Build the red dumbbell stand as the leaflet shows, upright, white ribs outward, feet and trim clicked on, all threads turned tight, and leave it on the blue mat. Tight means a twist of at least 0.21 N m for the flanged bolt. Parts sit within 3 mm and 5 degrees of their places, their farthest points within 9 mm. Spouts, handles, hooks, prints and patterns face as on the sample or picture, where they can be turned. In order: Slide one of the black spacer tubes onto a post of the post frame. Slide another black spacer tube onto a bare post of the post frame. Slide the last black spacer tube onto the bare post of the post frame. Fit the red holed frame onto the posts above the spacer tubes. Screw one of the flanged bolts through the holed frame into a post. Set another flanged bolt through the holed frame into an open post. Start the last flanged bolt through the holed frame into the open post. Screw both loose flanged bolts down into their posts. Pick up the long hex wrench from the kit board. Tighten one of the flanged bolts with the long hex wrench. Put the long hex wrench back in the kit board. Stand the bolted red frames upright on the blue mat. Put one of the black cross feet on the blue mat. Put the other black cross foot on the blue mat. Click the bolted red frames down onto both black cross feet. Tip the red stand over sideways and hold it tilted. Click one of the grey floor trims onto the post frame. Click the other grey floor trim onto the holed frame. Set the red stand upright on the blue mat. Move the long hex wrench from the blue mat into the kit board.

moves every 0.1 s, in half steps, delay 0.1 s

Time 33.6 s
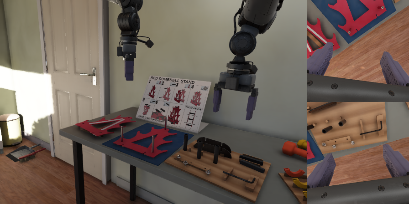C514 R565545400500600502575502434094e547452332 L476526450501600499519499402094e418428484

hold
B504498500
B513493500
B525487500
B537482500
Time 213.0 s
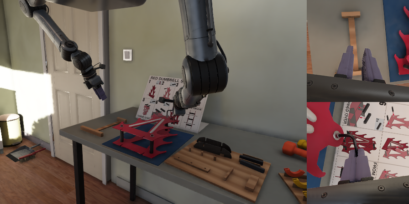C514 R532572498499550587498413550004e528511366 L436559500535588532567500426020e354449502

Re487502494
R501500497
hold
R499500498501504502500
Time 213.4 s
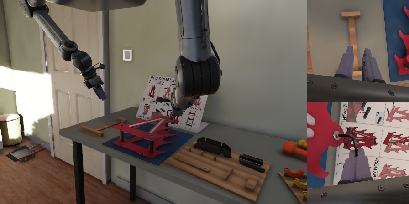C514 R532572497503550586500414550004e527511365 L436559500535588532567500426020e354449502

hold
hold
R498500501500496500500
R499500503500492500500
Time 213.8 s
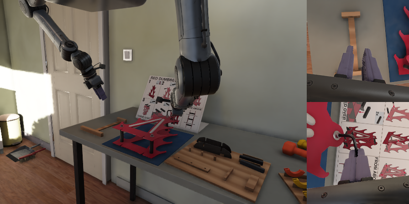C514 R532572497503550587500413550004e527511365 L436559500535588532567500426020e354449502

R499498503500490500500
R498492504500490500500
R499480503
R499470498
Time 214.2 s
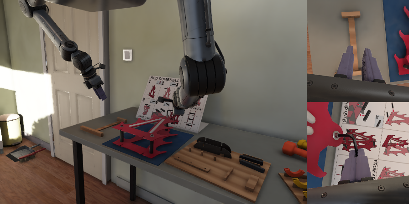C514 R532570498497550586497413550004e530511366 L436559500535588532567500426020e354449502

R494474487500498500500
R491480473500494500500
R484490451500490500500
R479496433501486502500
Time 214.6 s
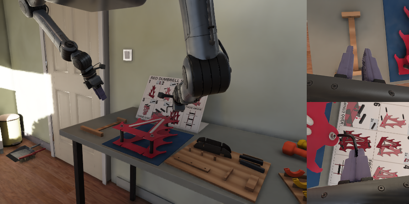C514 R530565494495550586495414550004e532509359 L436559500535588532567500426020e354449502

R470500415501482502500e526474431
R467498406500480500500e529466424
R467498403500480500500e527462425
R466500401500480500500e527460428
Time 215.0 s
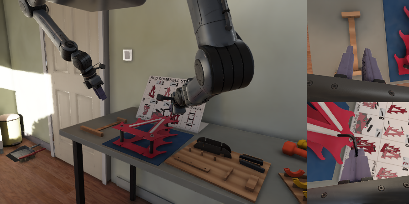C514 R524565475483550585489414549004e538502342 L436559500535588532567500426020e354449502

R466500401500480500500e527456432
R467498403500480500500
R468498407500480500500
R471500413501482502500
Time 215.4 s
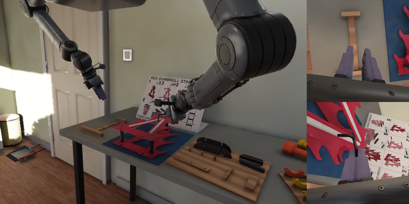C514 R516564453470551581481414547004e543492328 L436559500535588532567500426020e354449502

R477502430501486502500
R483506449500490500500
R491512473
R496516489500498500500
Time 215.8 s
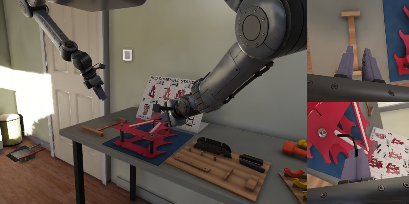C514 R511565439462550578477413545004e546487323 L436559500535588532567500426020e354449502

R497512499
hold
R500500500
hold
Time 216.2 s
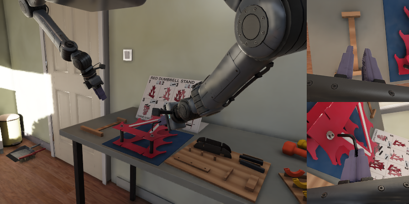C514 R511567438462550578477413545004e545487323 L436559500535588532567500426020e354449502

hold
R500506500500496500500
R498512501500494500500
R499514503502494499500
R498516501502494499500
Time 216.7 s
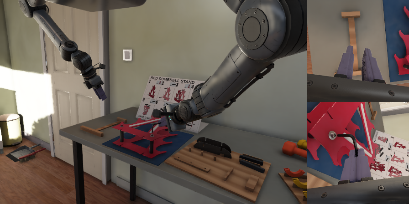C514 R511569438460550577475413543004e546488325 L436559500535588532567500426020e354449502

R498512501500496500500
R500508500
R500506500
R500506500
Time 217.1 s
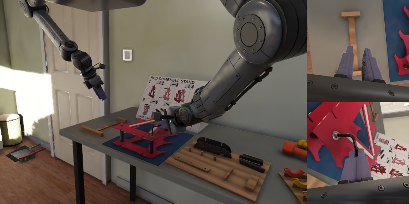C514 R511571438458550576475413543004e546489326 L436559500535588532567500426020e354449502

hold
hold
R501500497500504500500
R502500496500512500500
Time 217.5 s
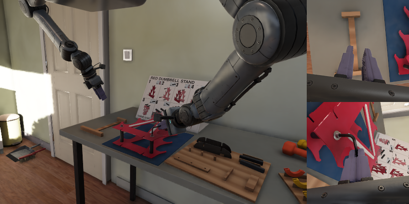C514 R511572438459550577475413543004e545489326 L436559500535588532567500426020e354449502

R503500493499520498500
R504500491499526498500
R505500490500528500500
R505500490500530500500
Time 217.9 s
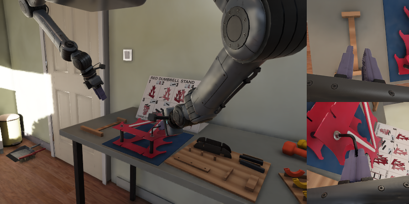C514 R512572437474550582482413547004e537489321 L436559500535588532567500426020e354449502

R504500488500532500500
R504500488498530501500
R504500491498524501500
R502500492500518500500e473498493
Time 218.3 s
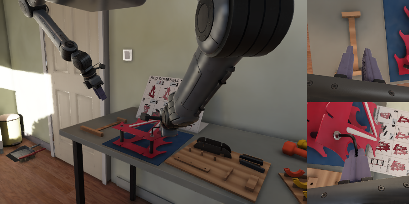C514 R512572435491550586492414550004e526488317 L436559500535588532567500426020e354449502

hold
hold
R501500497498504501500
hold
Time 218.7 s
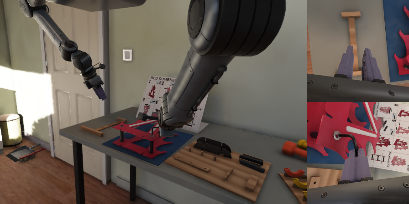C514 R512572434494550586494414550004e525488317 L436559500535588532567500426020e354449502

hold
R500500500501496502500 L511500498498500501536
R499500503501490502500 L526502496497498502500
R499496503500488500500 L550502493494496506500
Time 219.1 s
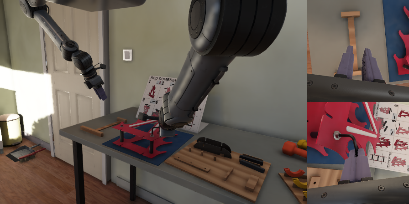C514 R512572435491550586493413549004e527488317 L439560500534589531568500427020e356450504

R499490503500490500500 L569502491491496508500
R500476500 L588502491489494509500
R502464499500498500500 L599504490490494511500
R509474492498494492500 L604502491488494512500
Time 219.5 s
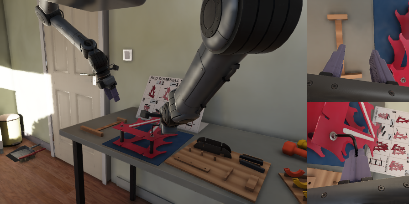C514 R512567435487550585490414549004e530486316 L457560498527593526571499429056e375458513

R518486487496486486500 L603502489488492512500
R529496478494478478500 L603502489488490512500e642538519
R538502470493470469500 L604502486487492513500e641530509
R548506464491464461500 L603502489487492513500e633522499
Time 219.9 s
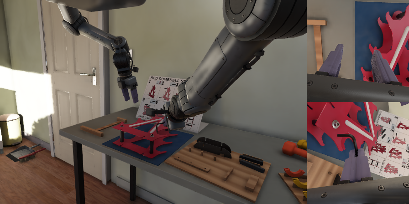C514 R518566430483556581468419550004e541480315 L480560496518597518575498434056e405467518

R552506459490460457500 L602502487488492512500e627516489
R555506455489458455500 L602500487488492512500
R557506454488456456500 L602502487487494510500
R558508456488458456500 L600508491487494510500
